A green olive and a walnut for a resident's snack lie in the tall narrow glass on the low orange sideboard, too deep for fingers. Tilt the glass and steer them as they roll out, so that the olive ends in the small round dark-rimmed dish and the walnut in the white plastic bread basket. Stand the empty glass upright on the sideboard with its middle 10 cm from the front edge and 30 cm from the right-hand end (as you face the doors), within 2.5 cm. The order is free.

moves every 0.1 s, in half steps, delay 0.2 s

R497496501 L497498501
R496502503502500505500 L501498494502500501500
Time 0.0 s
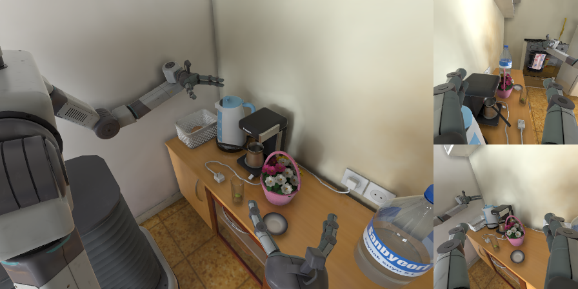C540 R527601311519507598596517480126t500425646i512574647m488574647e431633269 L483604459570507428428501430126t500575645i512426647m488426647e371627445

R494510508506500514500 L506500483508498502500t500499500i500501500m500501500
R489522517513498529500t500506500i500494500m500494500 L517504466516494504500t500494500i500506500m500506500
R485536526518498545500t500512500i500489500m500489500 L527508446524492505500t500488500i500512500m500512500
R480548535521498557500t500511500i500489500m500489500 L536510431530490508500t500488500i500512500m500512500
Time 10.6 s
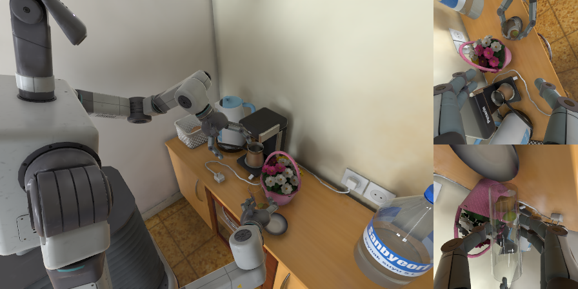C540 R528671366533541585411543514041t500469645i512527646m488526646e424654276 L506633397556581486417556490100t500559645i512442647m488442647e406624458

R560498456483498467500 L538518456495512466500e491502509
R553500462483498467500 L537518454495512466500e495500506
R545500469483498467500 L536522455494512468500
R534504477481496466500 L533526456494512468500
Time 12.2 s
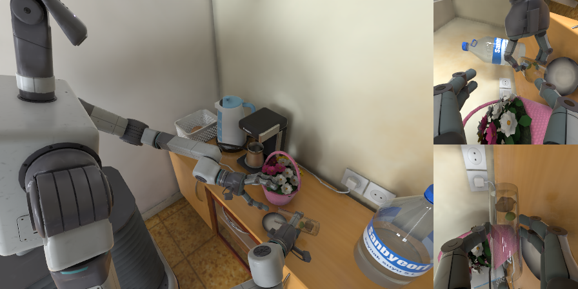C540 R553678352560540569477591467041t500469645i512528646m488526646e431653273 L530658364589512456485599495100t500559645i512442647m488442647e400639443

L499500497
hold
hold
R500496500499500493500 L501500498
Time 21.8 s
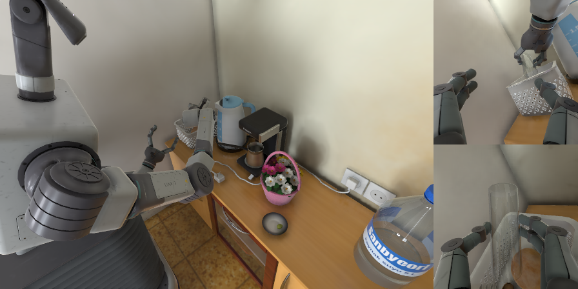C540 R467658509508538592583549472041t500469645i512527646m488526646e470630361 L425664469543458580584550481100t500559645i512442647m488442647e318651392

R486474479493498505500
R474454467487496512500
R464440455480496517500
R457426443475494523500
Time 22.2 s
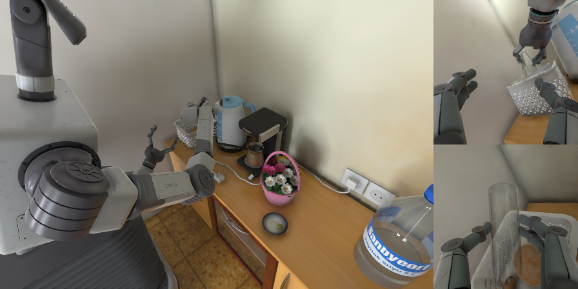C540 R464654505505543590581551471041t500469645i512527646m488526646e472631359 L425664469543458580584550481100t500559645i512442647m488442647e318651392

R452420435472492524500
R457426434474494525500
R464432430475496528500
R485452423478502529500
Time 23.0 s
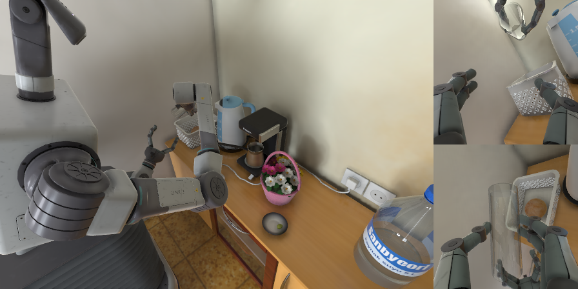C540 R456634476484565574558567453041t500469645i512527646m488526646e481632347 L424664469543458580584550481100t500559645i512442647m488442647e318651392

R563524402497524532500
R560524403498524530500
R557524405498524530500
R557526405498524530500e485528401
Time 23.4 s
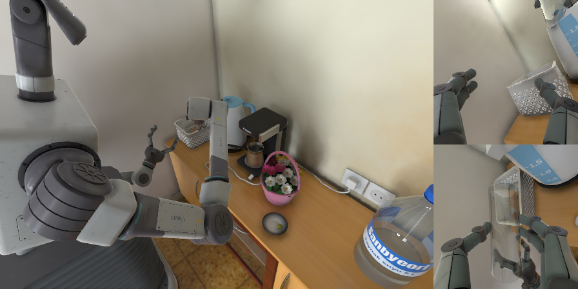C540 R469639456482563576533577445041t500469645i512528646m488526646e483641326 L425664469543458580584550481100t500559645i512442647m488442647e318651392

R556526403498524530500e481524401
R554526402498524530500e479518400
R550524406498522530500
R551526403497524532500
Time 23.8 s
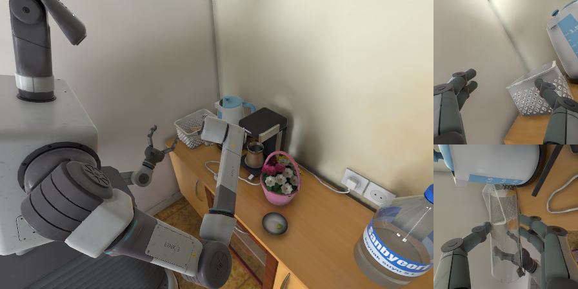C540 R481645437482560578505580440041t500469645i512528646m488526646e479646305 L425664469543458580584550481100t500559645i512442647m488442647e318651392

R548526405498524530500
R545526406498524530500
R545526406498524530500e463494418
R544524404498524530500e460490424
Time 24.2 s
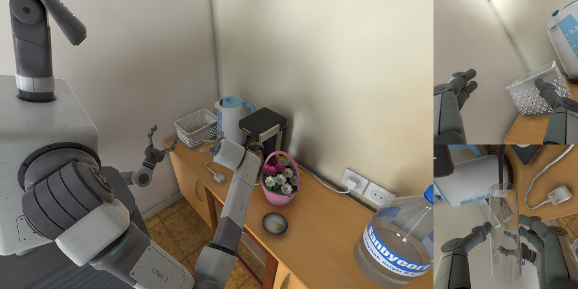C540 R491651417483557581476577441041t500469645i512528646m488526646e474646284 L425664469543458580584550481100t500559645i512442647m488442647e318651392

R543524405498524530500e458488427
R542522407498524530500e459484435
R542522409499524529500e458486441
R543520414502526528500e456488451
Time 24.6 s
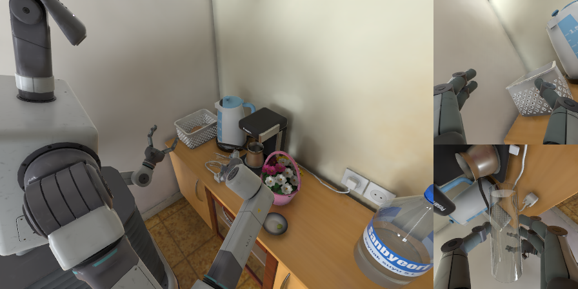C540 R501657397484554583450568446041t500469645i512528646m488526646e465643268 L425664469543458580584550481100t500559645i512442647m488442647e318651392

R545518424503526524500e456494462
R550512429507530522500e454498472
R550510436510530521500e453504483
R553510439510532521500
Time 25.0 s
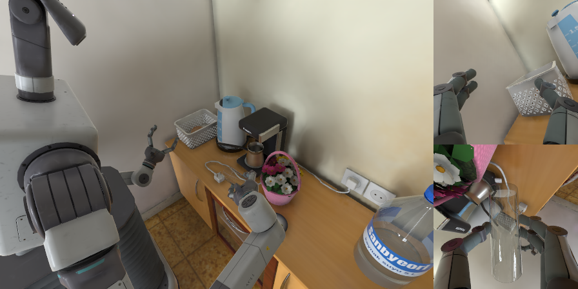C540 R511661380491549586429558460041t500469645i512527646m488526646e455641259 L425664469543458580584550481100t500559645i512442647m488442647e318651392

R555508440511534519500
R551508443511532519500
R550508445511532519500
R551508443511532519500
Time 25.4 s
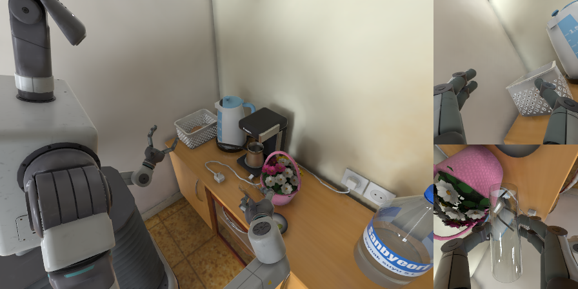C540 R523663368505542590414549482041t500469645i512527646m488526646e446642256 L425664469543458580584550481100t500559645i512442647m488442647e318651392

R549508447511532519500
R551504447511532519500
R551504447511534519500e481510511
R549504448511532519500e484510510
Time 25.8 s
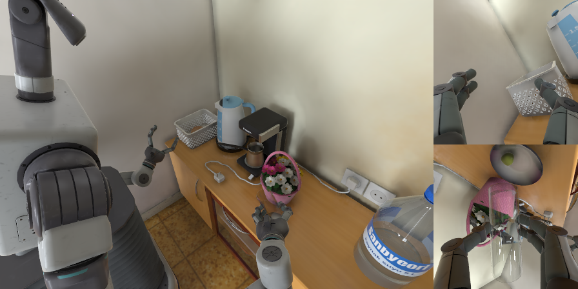C540 R534665356521537591407536507041t500469645i512527646m488526646e440643257 L425664469543458580584550481100t500559645i512442647m488442647e318651392

R549506447511534519500e489508508
R550504449511532519500e496504504
R551502452511532519500e500502504
R551500452511534519500e504502504
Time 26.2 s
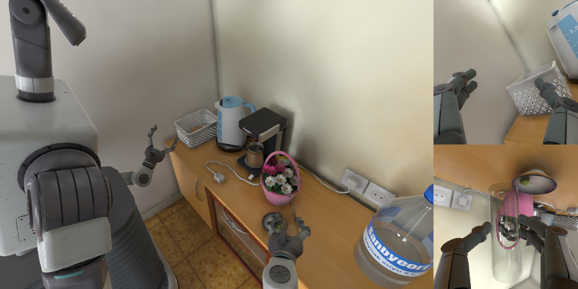C540 R545667345537534587407521531041t500469645i512527646m488526646e437645258 L425664469543458580584550481100t500559645i512442647m488442647e318651392

R549502453511532519500e505500503
R546506458509528518500e510500503
R544510466508524515500
R533520479504518509500
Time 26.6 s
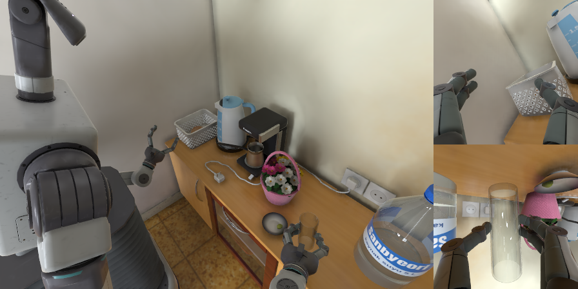C540 R557669335551534579415505552041t500469645i512527646m488526646e438645259 L425664469543458580584550481100t500559645i512442647m488442647e318651392

R526528488502512505500
R516532495
R512532499
R506522501
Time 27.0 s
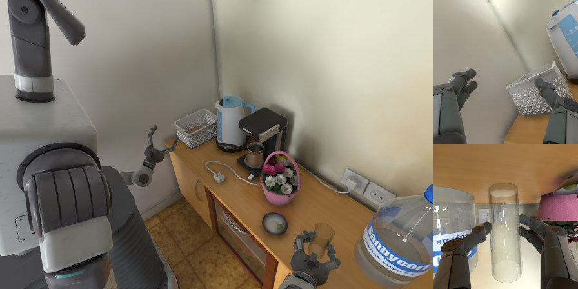C540 R563675332556535575420500560041t500469645i512527646m488526646e440646261 L425664469543458580584550481100t500559645i512442647m488442647e318651392

R504512500t500520495i500484496m500483495
R502504501t500507499i500494499m500494499
Rt500499500i500501500m500501500
Rt500499500
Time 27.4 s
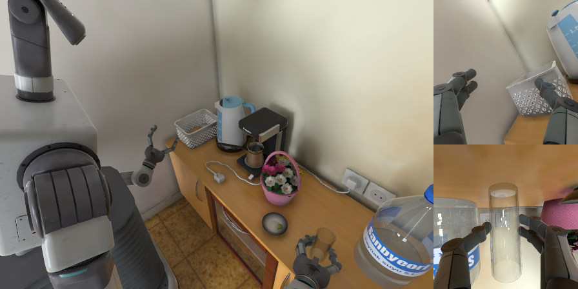C540 R565679332556535575420500560042t500468645i512527646m488526646e441648264 L425664469543458580584550481100t500559645i512442647m488442647e318651392

Rt500499500i500502500m500502500
Rt500499500i500502500m500502500
Rt500495500i500507500m500507500
Rt500494500m500508500
R498496499t500497500
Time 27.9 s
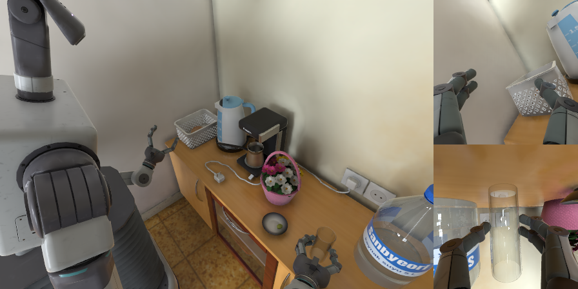C540 R564679332556535575420500560047t500465645i512530646m488529646e441648264 L425664469543458580584550481100t500559645i512442647m488442647e318651392

Rt500501500
Rt500501500
Rt500501500
hold
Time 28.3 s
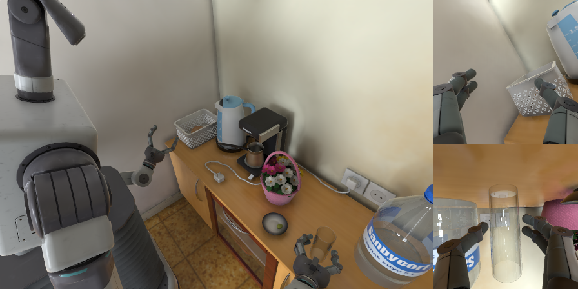C540 R564679332556535575420500560057t500462645i512536646m488536646e441648264 L425664469543458580584550481100t500559645i512442647m488442647e318651392

hold
hold
hold
R496496503
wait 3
R494494495
R487492487t500497500i500503500m500503500
R478488473t500492500i500509500m500509500
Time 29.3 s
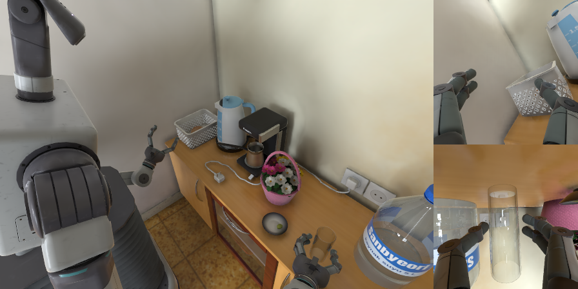C540 R564679332556535575420500560057t500462645i512536646m488536646e441648264 L425664469543458580584550481100t500559645i512442647m488442647e318651392

R470484462t500489500i500512500m500511500
R462476452i500509500m500509500
R459468448
R461460449
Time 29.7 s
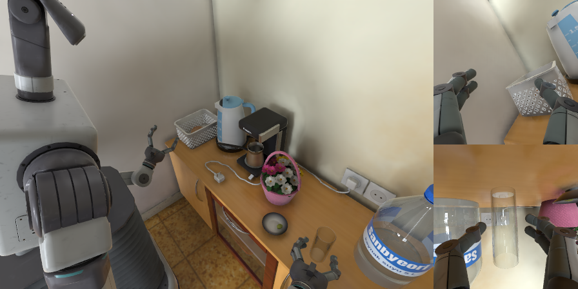C540 R559677325556535575420500560074t500454646i512545646m488545647e434646259 L425664469543458580584550481100t500559645i512442647m488442647e318651392

R464458452e462484478
R472464463
R482476478
R491484491
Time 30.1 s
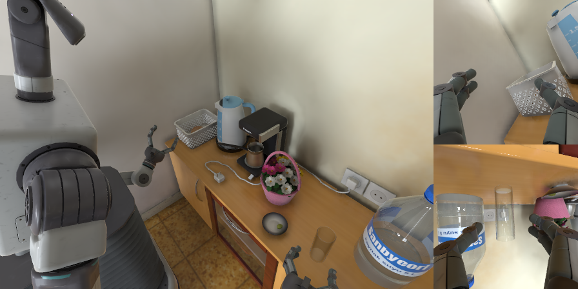C540 R552670315556535575420500560079t500451645i512547646m488548646e426642254 L425664469543458580584550481100t500559645i512442647m488442647e318651392

R495492497
hold
hold
hold
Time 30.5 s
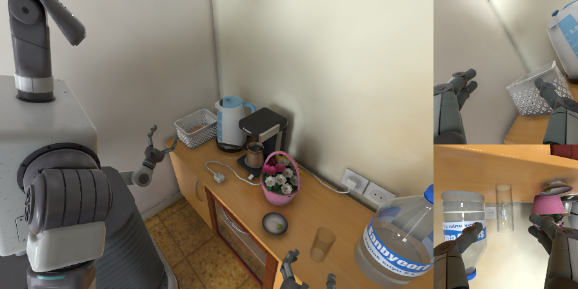C540 R550668313556535575420500560079t500451645i512547646m488548646e425641253 L425664469543458580584550481100t500559645i512442647m488442647e318651392

hold
hold
hold
R498496499
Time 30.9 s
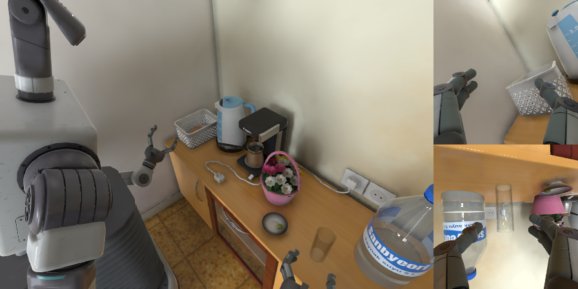C540 R550668313556535575420500560079t500451645i512547646m488548646e425641253 L425664469543458580584550481100t500559645i512442647m488442647e318651392

hold
hold
hold
hold
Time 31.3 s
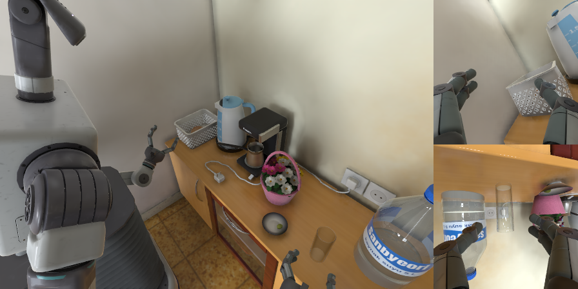C540 R550668313556535575420500560079t500451645i512547646m488548646e425641253 L425664469543458580584550481100t500559645i512442647m488442647e318651392

done
